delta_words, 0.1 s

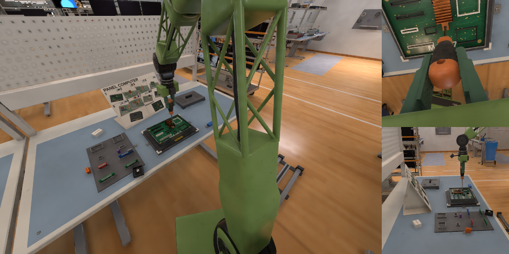R -120 407 638, 0 100 0, 70 0 71, 31. Base. Camera 618, 0 66 75, 100 0 0

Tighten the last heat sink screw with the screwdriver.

R up 1 tipaway 0 close 9 B500500500
